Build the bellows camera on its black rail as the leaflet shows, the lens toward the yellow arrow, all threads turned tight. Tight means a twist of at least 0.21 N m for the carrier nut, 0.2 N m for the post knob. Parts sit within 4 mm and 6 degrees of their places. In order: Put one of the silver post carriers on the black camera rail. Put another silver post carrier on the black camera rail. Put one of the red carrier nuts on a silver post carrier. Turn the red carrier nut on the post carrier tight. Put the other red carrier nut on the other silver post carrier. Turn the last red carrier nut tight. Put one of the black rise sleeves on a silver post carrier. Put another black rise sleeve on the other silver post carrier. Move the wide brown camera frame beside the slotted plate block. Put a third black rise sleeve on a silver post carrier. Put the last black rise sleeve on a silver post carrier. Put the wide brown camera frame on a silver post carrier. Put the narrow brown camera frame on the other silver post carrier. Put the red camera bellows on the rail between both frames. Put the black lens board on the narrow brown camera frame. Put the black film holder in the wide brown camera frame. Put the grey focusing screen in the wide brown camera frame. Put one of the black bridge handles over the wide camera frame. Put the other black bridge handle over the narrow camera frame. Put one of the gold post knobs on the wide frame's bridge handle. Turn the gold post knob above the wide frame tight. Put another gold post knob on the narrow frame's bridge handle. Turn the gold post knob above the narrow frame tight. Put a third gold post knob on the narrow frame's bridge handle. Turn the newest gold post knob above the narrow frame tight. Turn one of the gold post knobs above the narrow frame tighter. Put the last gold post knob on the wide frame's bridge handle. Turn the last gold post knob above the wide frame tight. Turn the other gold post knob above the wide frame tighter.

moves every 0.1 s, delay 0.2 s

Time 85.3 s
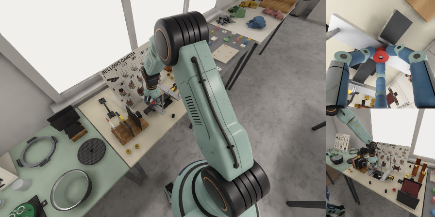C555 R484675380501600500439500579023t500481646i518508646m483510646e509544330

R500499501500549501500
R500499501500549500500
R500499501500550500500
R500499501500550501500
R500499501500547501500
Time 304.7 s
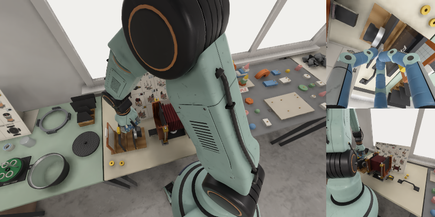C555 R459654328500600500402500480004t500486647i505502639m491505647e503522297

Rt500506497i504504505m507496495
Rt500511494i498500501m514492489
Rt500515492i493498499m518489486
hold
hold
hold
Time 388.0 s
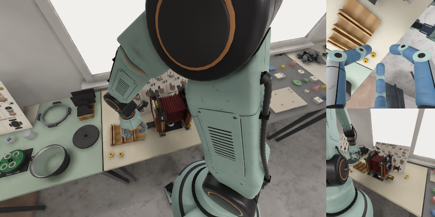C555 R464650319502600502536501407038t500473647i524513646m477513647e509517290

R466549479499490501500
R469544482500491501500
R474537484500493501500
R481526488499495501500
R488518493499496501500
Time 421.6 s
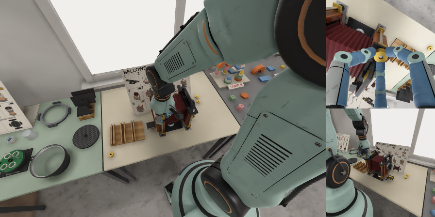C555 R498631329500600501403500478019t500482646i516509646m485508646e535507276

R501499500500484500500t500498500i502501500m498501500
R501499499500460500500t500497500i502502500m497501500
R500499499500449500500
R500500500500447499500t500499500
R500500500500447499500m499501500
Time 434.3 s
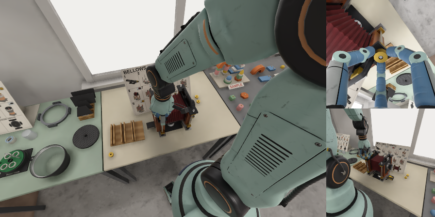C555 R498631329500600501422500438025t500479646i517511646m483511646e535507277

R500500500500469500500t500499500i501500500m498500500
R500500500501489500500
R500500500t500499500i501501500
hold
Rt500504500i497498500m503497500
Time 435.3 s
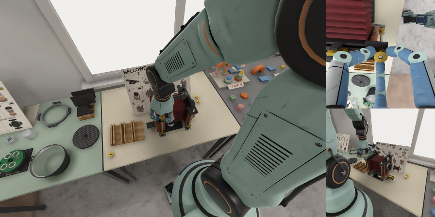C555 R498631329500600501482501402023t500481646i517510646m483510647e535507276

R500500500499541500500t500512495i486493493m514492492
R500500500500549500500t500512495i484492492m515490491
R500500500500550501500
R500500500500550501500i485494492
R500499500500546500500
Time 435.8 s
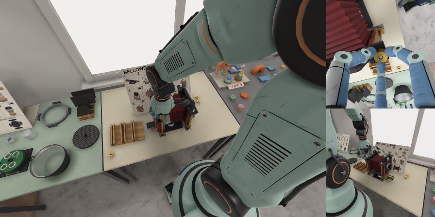C555 R498631329500600500435500424019t500483646i516508646m485510646e535507277

R500499500500529500500
hold
R500499501500502501500t500509496i487496494m512490493
Rt500507497i489497495m509492494
R500500500500500500500i488497495m510491494
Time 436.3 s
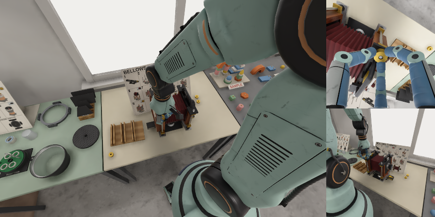C555 R499631328500600501402500478019t500483646i516508646m485510646e535507277

Rt500509496i486496493m512490493
Rt500508497i488496495m510491494
R500499501t500506498i491497496m508493496
R499499502499504500500t500502499i497499499m503498499
R499499502t500499500i501500500m499501500
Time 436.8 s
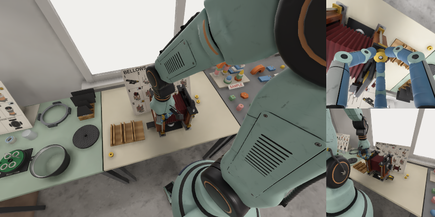C555 R499631328500600501402500478020t500483646i515509646m484509646e535507277

R499499502500483500500t500497500i502502500m497502500
R499499501500460500500
R500500500500450500500m498501500
R500500500500447500500
R500500500501447500500
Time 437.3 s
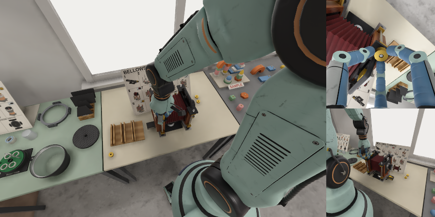C555 R498630329500600500411500455026t500479646i519510646m482511646e535507277

R500500500501451500500
R500500500500469499500i499499499
hold
hold
hold
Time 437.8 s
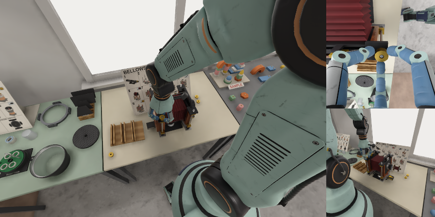C555 R498630329500600500477500403027t500479646i519511646m481511646e535507277

R500500500500497501500t500504501i502501501m503498501
R500500500500495501500
R500500500500498500500t500505500i501501501m504497500
R500500500500506500500t500506499m501499499
R500500500500524500500t500503499i497498499m504497498
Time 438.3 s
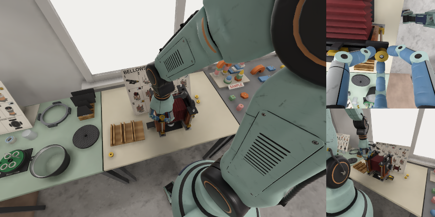C555 R498630329500600500482499402024t500482647i520511647m483510647e535507277

R500500499500541500500t500506497i492495497m509495496
R500500499500548500500t500509495i488493494m513493494
R501500499499550500500t500513494i486493493m514493493
R501500499499550500500t500514493i484492492m514493492
R500500499500547500500m514493492
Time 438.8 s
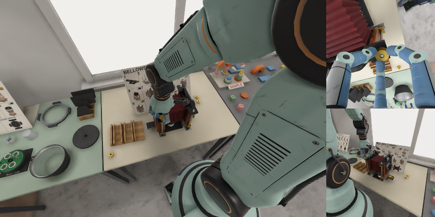C555 R498630329500600500435500424020t500484647i519510646m486508646e535507277

R499500499500529500500
hold
R499500499500502500500
hold
hold
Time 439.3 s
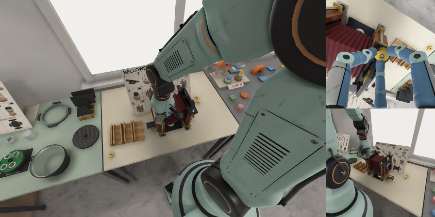C555 R498631329500600500403500478019t500484646i518510646m486507646e534507277

R500500500
hold
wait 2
R499500499500504500500t500511494i487493493m511494494
Rt500505498i494497498m505497498
R499499499500483500500t500499500i501500500m499500500
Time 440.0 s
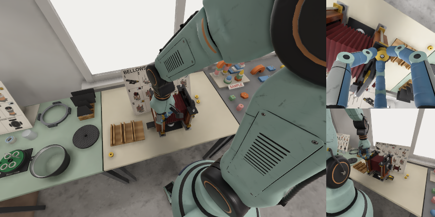C555 R499631329500600500402500479019t500485646i518510646m486507646e535507277

R499499499500460500500t500497500i502501500m498501500
R499500500500450500500t500496500i504502500m497503500
R500500500500447500500
R500500500500447500500i502501500
R500500500500451500500t500498500i499499500m498502500
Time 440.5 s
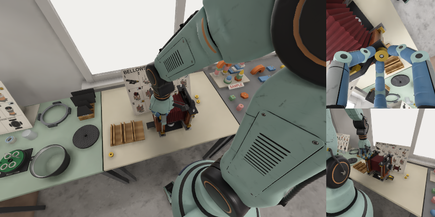C555 R498630329500600500428500430026t500480647i521512646m483509646e535507277

R500500500501469500500t500498500i498499500
R500500500501489500500
hold
hold
R500500500500497500500t500505500i496498500m504498500
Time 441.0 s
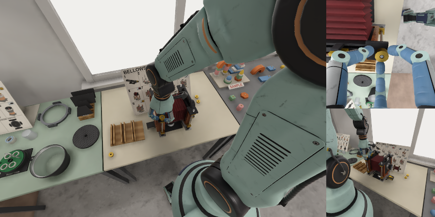C555 R498630329500600500478500402029t500478647i520511646m481511646e535507277

R500501500500495500500
R500501500500498500500t500505500i496498500
R500500500500506500500t500505500i501501500m499501500
R500500500500524500500t500503500
R500500500499541500500t500504498i492496497m507496497
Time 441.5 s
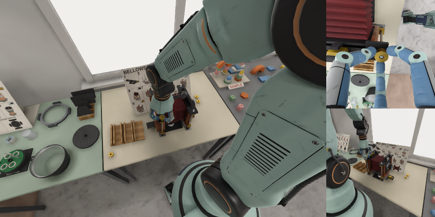C555 R498631329500600500481500402023t500483647i518510647m483510647e535507277

R500500500499549500500t500509495i486492494m513492494
R500500500500550500500t500513493i482490491m517490491
R500500499500550500500i483491491m514492492
R500500499500546500500m513493493
R500500500500529500500
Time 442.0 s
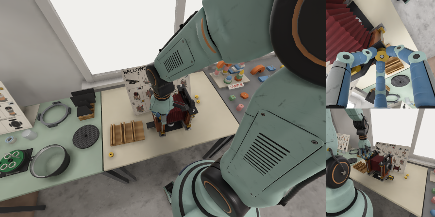C555 R498631329500600500416500446019t500484646i517509646m486508645e535507277

hold
hold
Rt500511494i485492492m512494494
R499499500500501500500t500509495i488493494m509495495
R499499500500505500500t500503499i496498499m503498499
Rt500499500i501501500m499501500
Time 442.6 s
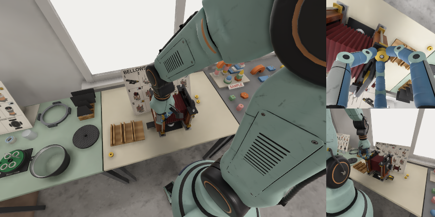C555 R498631329500600500402500478019t500484646i517509646m486508645e535507277

R500500500500483500500t500497500i502502500m497502500
R500500500500459500500t500497500i503503500m497502500
R500500500500449500500t500498500
R500500500500448500500
R500500500500447500500t500498500i499499500
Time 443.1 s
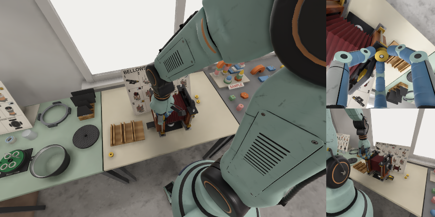C555 R498631329500600500411500454026t500480647i520511647m483509646e535507277

R500500500500451500500m499501501
R500500500501470500500t500498500i499500500
R500500500501489500500
R500500499500498500500m499501500
hold
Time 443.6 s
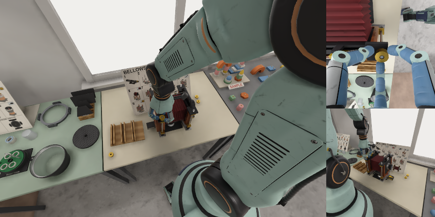C555 R498631329500600500478500403029t500477647i520511647m481511647e535507277

Rt500504500i497498500m503498500
R500500500500498500500t500505500i495497500m504498500
R500500500500495500500t500506500m504498500
R500500500500497500500t500505500i500500499m501500500
R500500501500503500500t500501499i498499499m501499499
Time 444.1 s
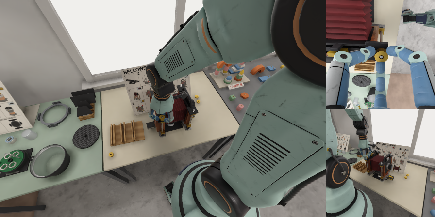C555 R498631329500600500481500402024t500481647i518510647m483510647e535507277

R500500501500520500500t500505497i492495496m507496496
R500500500500539500500t500509495i485491493m513492493
R500500500500548500500i485493494
R500500500500550500500t500509496i484493493m513491493
R499500501500550500500t500511495i483493491m515490492
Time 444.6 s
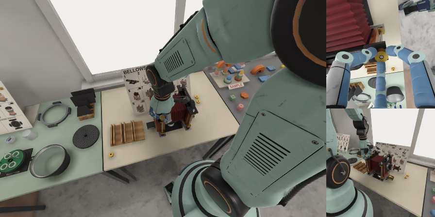C555 R498631329500600500438500422020t500484646i517509647m484510646e535507277

R499500501500549500500t500512494i481492490m516489491
R500500501500534501500
hold
R499500501500502500500m515490492
hold
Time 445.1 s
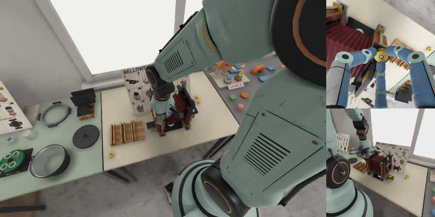C555 R498631329500600500402500478020t500484646i517509647m485509646e535507277

hold
R500500501500504500500t500510495i483494492m512491493
Rt500504498i493497497m505496497
R499500501500483500500t500499500i501500500m499500500
R499500501500459500500t500497500i502501500m498501500
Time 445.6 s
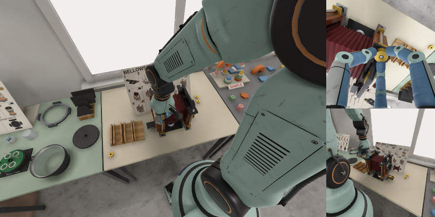C555 R498631329500600500402500482020t500484646i517509647m485509646e535507277

R500500501500449500500t500497500i503502500m497503500
R500500500500447500500
R500500500500447500500m499501500
R500500500501450500500t500498500i500501500m499500500
R500500500501469500500
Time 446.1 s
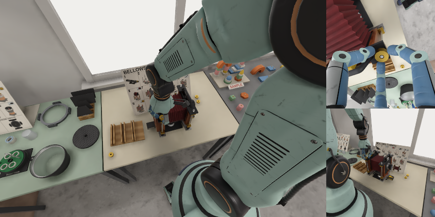C555 R498631329500600499452499412028t500479646i521511647m481512646e535507277

hold
Rm499500500
Rt500499500
R500500500500499500500t500504500i495497499m504498500
R500500500500497500500m504498500
R500500500500496500500t500504500i495498500m504498500
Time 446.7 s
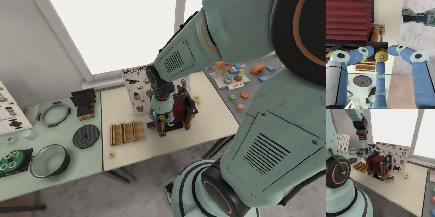C555 R498631329500600500478500403030t500477646i520512647m480511646e535507277

R500500500500498500500t500504500i500501500m504498500
R500500500500506500500t500504500m499500500
R500500500499524500500t500502499i495497498m504498498
R500500500499541500500t500506497i488493495m510494495
R500500500500548500500t500510495i483491492m515491492
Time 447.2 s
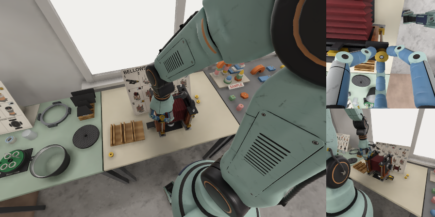C555 R498631329500600500473500404023t500483647i518511647m483510647e535507277

R500500500500550500500t500511494i481491490m516490490
R500500500500550500500i482493491m515490491
R499499501500547500500
R499499501500529500500i482494491
R499499501500510501500
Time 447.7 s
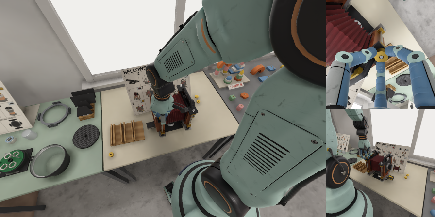C555 R498631329500600500411500454019t500484646i517508646m485509646e535507277

hold
R499499501500500500500
hold
hold
R500499501500504500500t500509496i486496494m511493494
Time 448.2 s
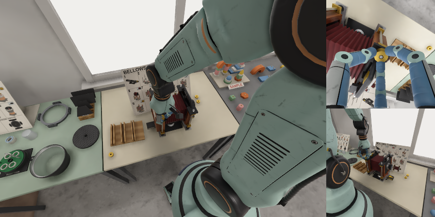C555 R498631329500600499402500479019t500483646i517508646m485509646e535507277

Rt500503499i495499498m504498498
R499499501501483500500t500499500i501500500m499500500
R499499501501459500500t500497500i503501500m497501500
R500500501500448500500t500497500i502501500
R500500500500447500500m498502500
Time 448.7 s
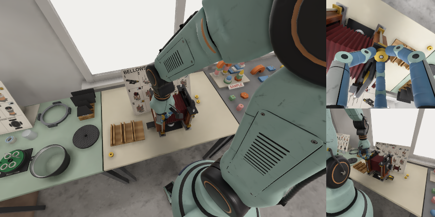C555 R498631329500600500404500472022t500482646i518508647m484509646e535507277

R500500500500447500500t500499500m499501500
R500500500500451500500
R500500500500469500500i500501500
Rt500499500m499501500
hold
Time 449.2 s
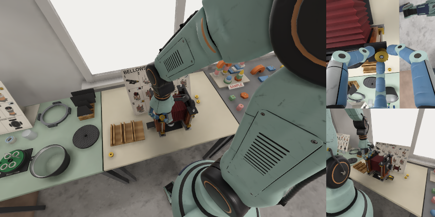C555 R498631329500600499474499403027t500479646i520510647m482511646e535507277

Rt500498501i500501500
R500500500501500500500t500504501i495498500m503498501
R500500500500497500500
R500500500500495500500t500506500i495498500m504498500
R500501500500498500500t500506499i499500499m505497499
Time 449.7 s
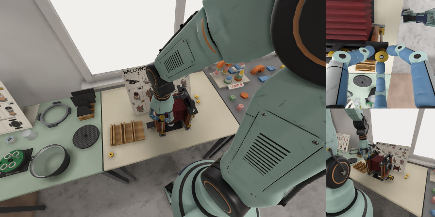C555 R498631329500600500479500402025t500480647i518510647m482511647e535507277

R500501500500506500500t500502499i497498499m503499499
R500500500500524500500t500506497i490494495m508495496
R500500500500541500500t500510495i484491492m514492493
R500500500500548500500i484492492m513492493
R500500500500550500500t500511494i483492491m513492492
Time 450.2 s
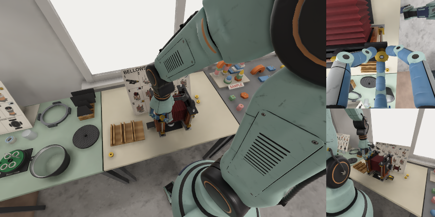C555 R498631329500600500458500409020t500483647i517509647m484509647e535507277

R500500500499550500500t500512494i481491490m515492492
R500500500499547501500t500513494i480491490m515491492
R500499500500530500500
Rt500511495i482493491m513492493
Rt500510495i483494492m511493493
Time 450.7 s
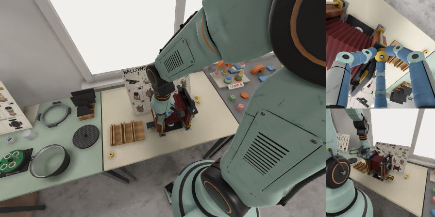C555 R498631329500600499403500474019t500484646i517508647m486509646e535507277

Rt500512495i481493491m513492493
R499500500500501501500t500509496i485494493m511493494
R499500500500505501500t500503499i495498498m504498499
R500499500500504500500t500499500i501501500m499501500
R499500500500483500500t500497500i502502500m497501500
R499500500500460500500t500496500i503503500m496502500
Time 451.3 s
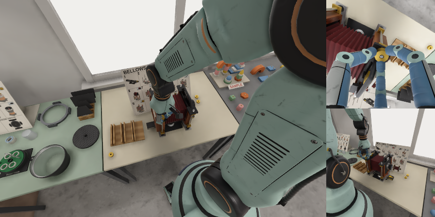C555 R498631329500600500402500481020t500483647i518508647m485509646e535507277

R500500500501449500500
R501500500501447500500
R500500500500447499500t500498500i500501500
R500500500500451499500i499500500m499500500
R500500500500469500500
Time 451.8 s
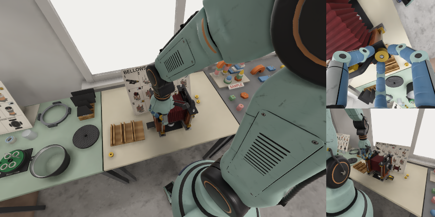C555 R498631329500600500444500417029t500478647i522511647m481511647e535507277

hold
hold
hold
R500500500500497500500t500506500i494498500m505497500
R500500500500495500500
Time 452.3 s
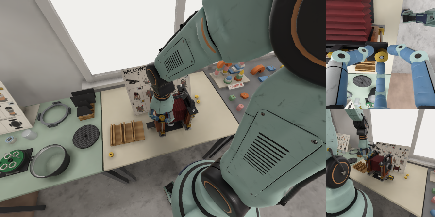C555 R498631329500600499478499402030t500477647i521511647m480511647e535507277

R500500500500498500500t500506500i494497500m505497500
R500500500500506500500t500506500i498499499m500500499
R500500500500524500500t500503499i494497498m505497498
R500500500500541500500t500507496i488494494m512493494
R500500500500548500500t500512493i481491490m517490491
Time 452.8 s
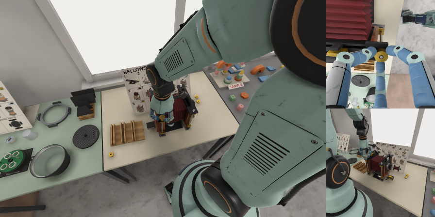C555 R498631329500600499478499402022t500483648i518509648m482510648e535507277

R500500500500550500500t500514493i479491489m517490491
R500500499500551500500t500513493
R500500499500547500500i478494489m514488491
R499499500500529500500i478498490m513486491
Ri478500490m512483491
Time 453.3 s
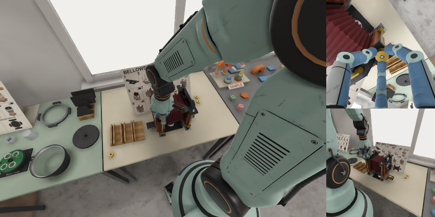C555 R498631329500600500411500454019t500484646i518504647m486512646e535507277

R499499501500502501500i477501490
Ri477502490m512482491
R499499501500500500500
Ri476503490m511481490
R499500501500499500500t500509495i483499492m511490493
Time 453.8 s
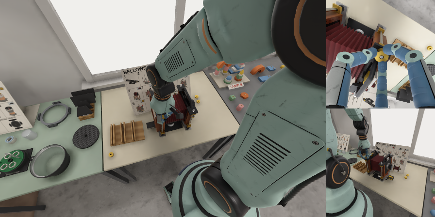C555 R499631329500600500402500478018t500485646i517504647m486512647e535507277

R499500501500497500500t500503499i494500498m503495498
R499499501500494500500t500499500i501500500m500501500
R499499501500492500500t500497500i503501500m498502500
R499500501500492500500t500496500i504503500m496503500
R500500500500493500500t500493500i505507500m493502500
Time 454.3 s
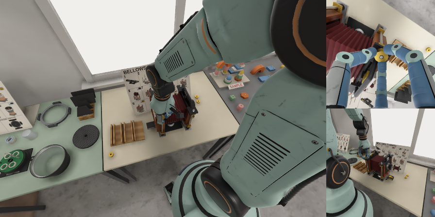C555 R498631329500600500403500474021t500483647i519504647m485512647e535507277

R500500500500494500500t500494500i503507500m495500500
Ri500505500
R500500500500499500500t500499500m499499500
Rm499499500
hold
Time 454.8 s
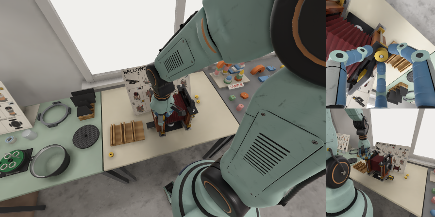C555 R498631329500600500407500463035t500475646i523511647m479514647e535507277

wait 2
R500489500t500498500i501501500m498501500
R501478501
R504475504500501500500
R508478509500502500500
R514483518500504500500
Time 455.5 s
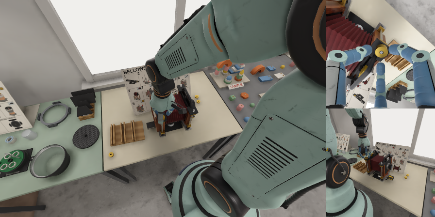C555 R499626329500600500407500463037t500473647i523513647m477513647e537507274

R521488527500507500500
R529492539500510499500
R536496548500512499500
R539498551500513499500
R540499551501513499500
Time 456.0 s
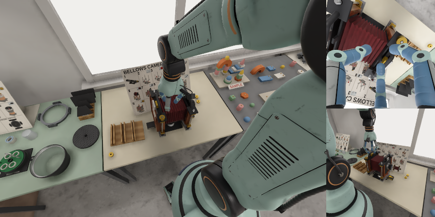C555 R508617342499600500404499473038t500473647i523513647m477514647e538507274

R540500550501513499500
R540503550501512499500
R536512546501511499500
R530523540501510499500
R525538534501509499500
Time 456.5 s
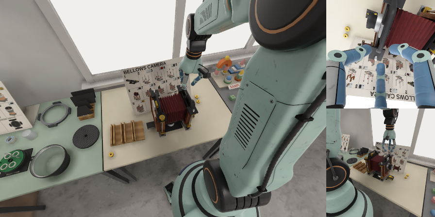C555 R532618372499600499400499499038t500473647i523513647m477514647e538513298

R523549530501508499500
R522554529501507500500
R521556528501507500500
R521557527501507499500
R520556527501507499500
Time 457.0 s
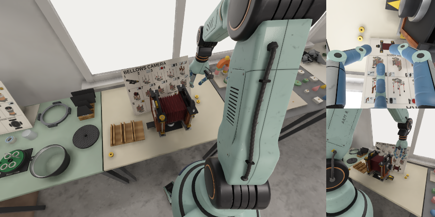C555 R546641389499600499401499514038t500473647i523513647m477514647e542527322

R520556527501507500500
R519556526501506500500
R517550522501505500500
R513542518501505499500
R509532513501504499500
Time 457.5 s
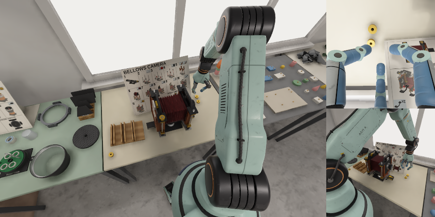C555 R556669402499600498403500526038t500473647i523513647m477514647e548546339

R505522508
R503511504
hold
hold
hold
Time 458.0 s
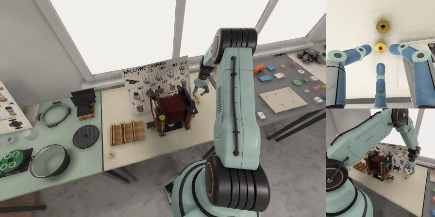C555 R561684408500600499405500531038t500473647i523513647m477514647e551559347

hold
hold
hold
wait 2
R499502500
R499504500
